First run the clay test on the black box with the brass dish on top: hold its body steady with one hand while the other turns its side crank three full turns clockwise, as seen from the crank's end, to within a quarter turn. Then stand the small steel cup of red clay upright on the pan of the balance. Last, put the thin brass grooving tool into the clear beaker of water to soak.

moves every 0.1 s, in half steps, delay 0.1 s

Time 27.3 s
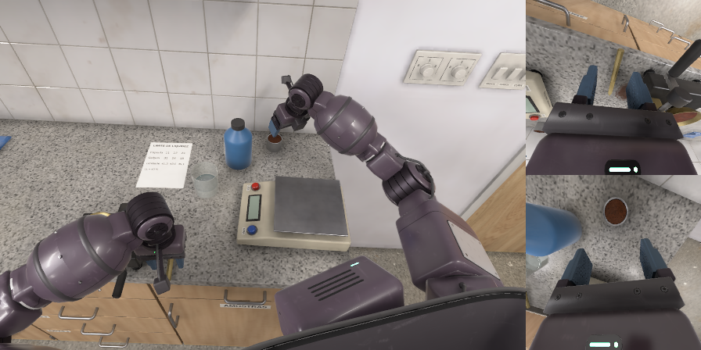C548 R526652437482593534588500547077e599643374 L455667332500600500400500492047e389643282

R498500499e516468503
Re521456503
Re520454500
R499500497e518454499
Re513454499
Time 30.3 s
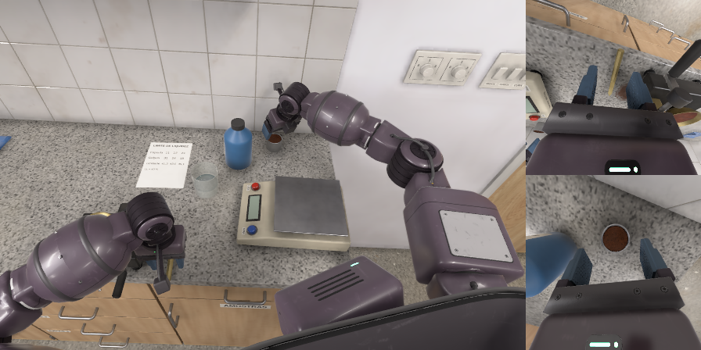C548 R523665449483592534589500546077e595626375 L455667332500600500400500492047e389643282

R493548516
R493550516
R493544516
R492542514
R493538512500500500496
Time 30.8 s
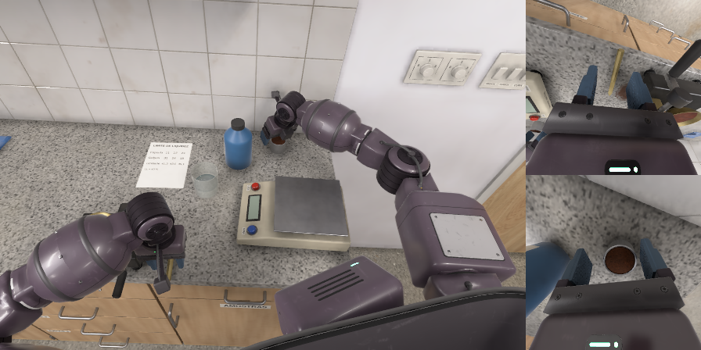C548 R521676453482593533589501546077e589632375 L455667332500600500400500492047e389643282

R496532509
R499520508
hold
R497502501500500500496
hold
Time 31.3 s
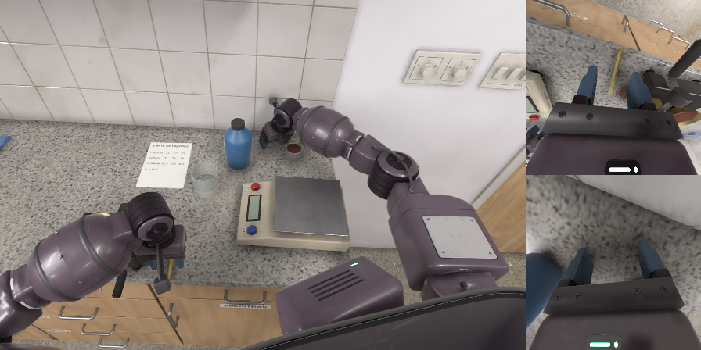C548 R520681455482593533589501546069e586635375 L455667332500600500400500492047e389643282

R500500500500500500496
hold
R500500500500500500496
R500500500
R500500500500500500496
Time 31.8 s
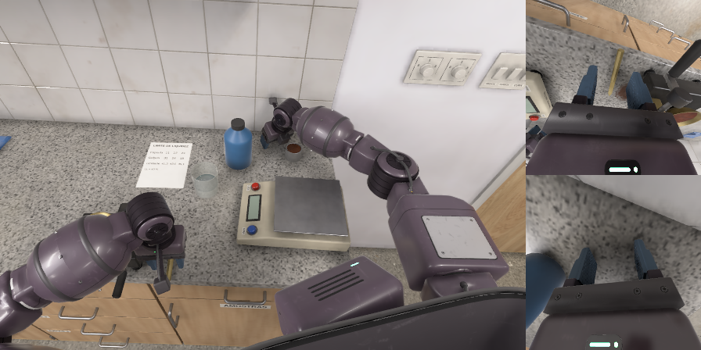C548 R520681455482593533589501546061e586635375 L455667332500600500400500492047e389643282

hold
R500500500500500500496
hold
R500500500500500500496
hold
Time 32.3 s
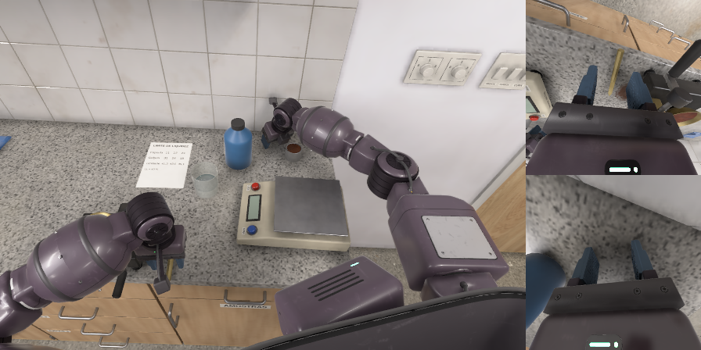C548 R520681455482593533589501546049e586635375 L455667332500600500400500492047e389643282

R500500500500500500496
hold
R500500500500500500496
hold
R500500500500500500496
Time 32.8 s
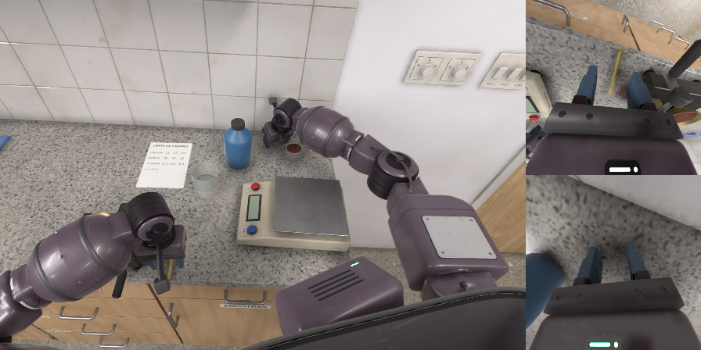C548 R520681455482593533589501546041e586635375 L455667332500600500400500492047e389643282

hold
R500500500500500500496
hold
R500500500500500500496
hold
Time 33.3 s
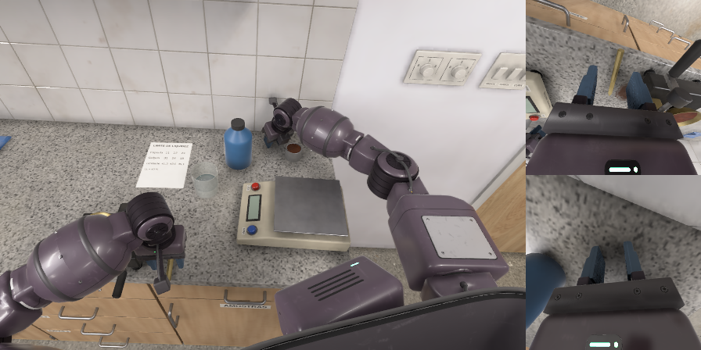C548 R520681455482593533589501546029e586635375 L455667332500600500400500492047e389643282

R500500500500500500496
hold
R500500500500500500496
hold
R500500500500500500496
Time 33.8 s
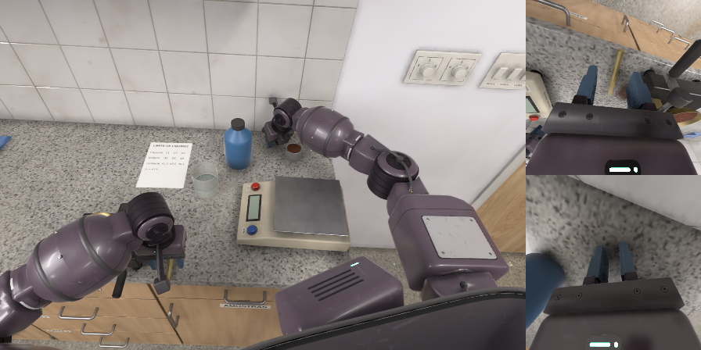C548 R520681455482593533589501546021e586635375 L455667332500600500400500492047e389643282

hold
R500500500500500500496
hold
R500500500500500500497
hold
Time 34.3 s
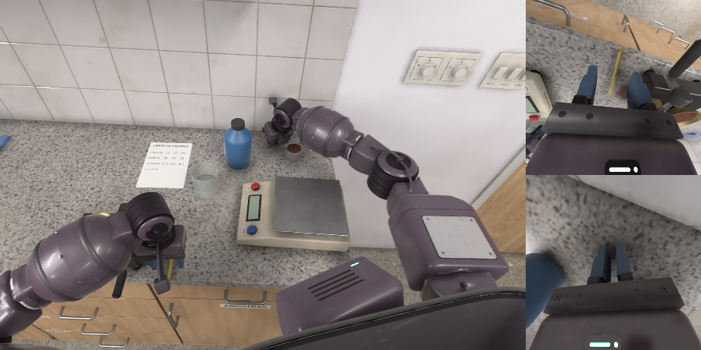C548 R520681455482593533589501546009e586635375 L455667332500600500400500492047e389643282

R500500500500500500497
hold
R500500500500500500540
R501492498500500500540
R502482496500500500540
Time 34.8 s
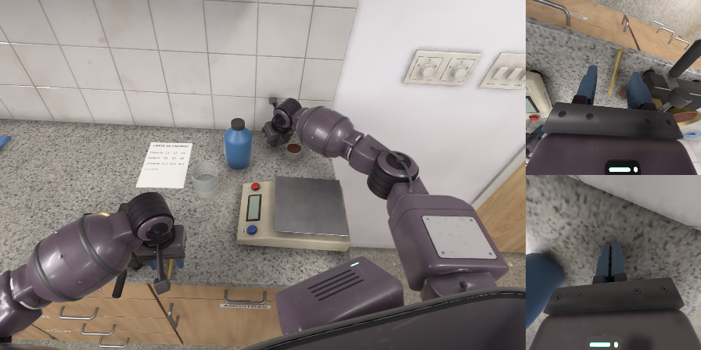C548 R520681454482593533589501546008e587635375 L455667332500600500400500492047e389643282

R502460495503500499540e513472501
R504446491501500498540e517464501
R514440482500500500540e534462502
R529448473500498500500
R549460463
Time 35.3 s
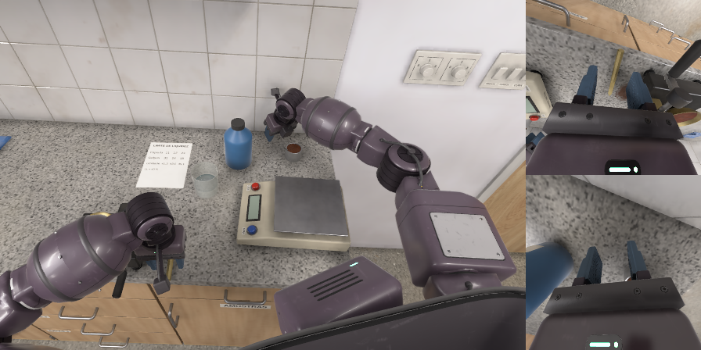C548 R523669451483593533589500546055e594627376 L455667332500600500400500492047e389643283

R560470452
R564484449
R559490454
R546494465
R532496477
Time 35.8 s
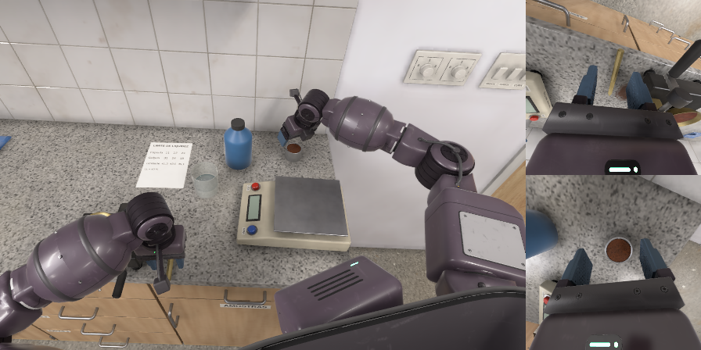C548 R537664440482592534588500547076e615624373 L455667332500600500400500492047e388643283

R514500489
hold
hold
R500500500
hold
R500508500
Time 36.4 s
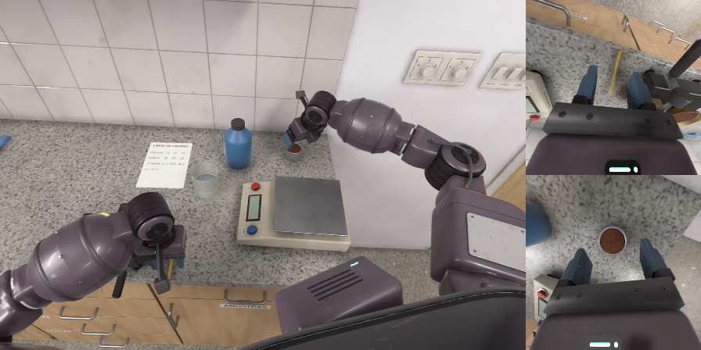C548 R539664438482593533588500547076e618624372 L455667332500600500400500492047e389643283

R497518501
R494534504500502500500e493508501
R493544506
R494548508
R494548513
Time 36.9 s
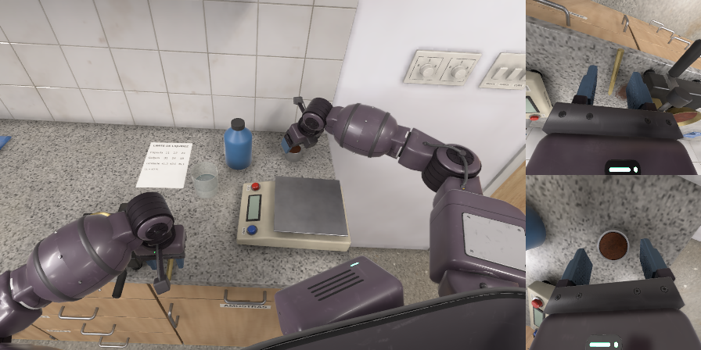C548 R538673439483593533589500546076e616627372 L455667332500600500400500492047e389643282

R494542515
R493536512500500500496
R496526509
R496520505
R497510503500500500496
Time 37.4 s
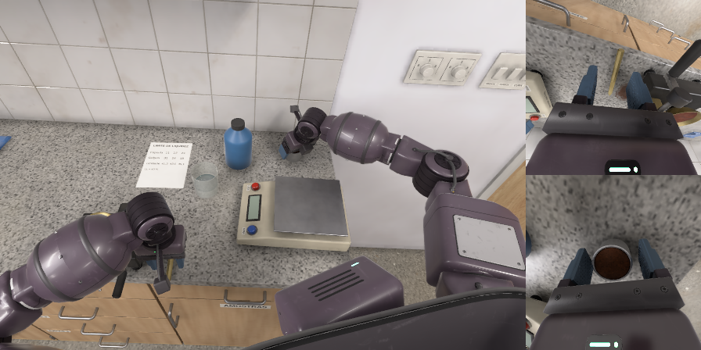C548 R537681442483593533589500546072e613632373 L455667332500600500400500492047e389643282

hold
R502500501500500500496
hold
R500500500500500500496
R500500500
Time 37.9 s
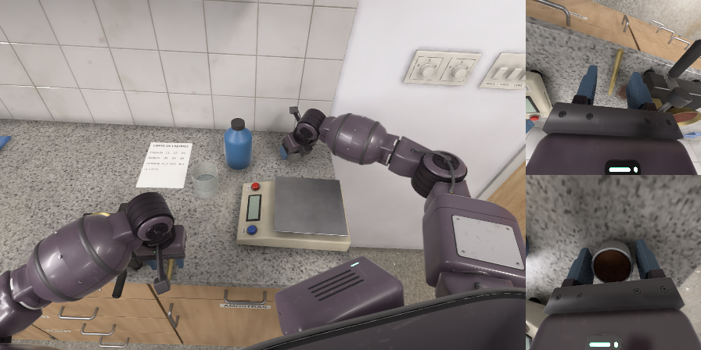C548 R537681442483593533589500546060e613632373 L455667332500600500400500492047e389643282

R500498500500500500496
hold
R500500500500500500496
hold
R500502500500500500496
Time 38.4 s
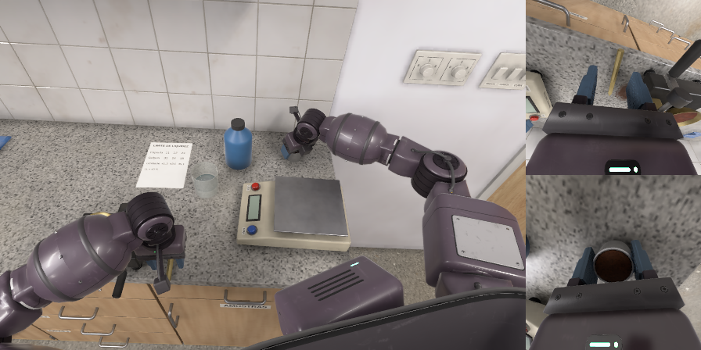C548 R537681442483593533589500546052e613632373 L455667332500600500400500492047e389643282

hold
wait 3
R500492500
R500482500
R499462497
R500446491e508468497
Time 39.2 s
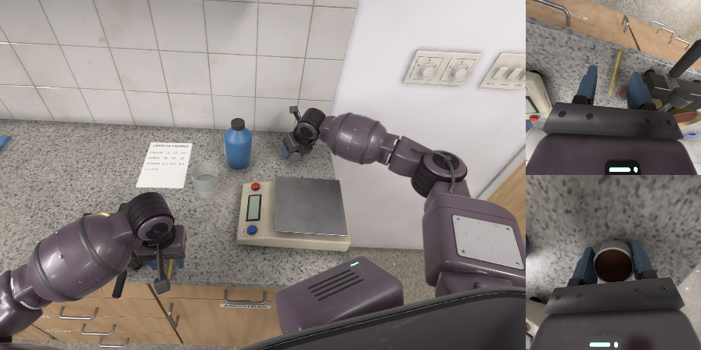C548 R537680442483593533589500546052e613631373 L455667332500600500400500492047e389643282

R502434475
R503434458
R503440434
R503448414
R505456395e550468480
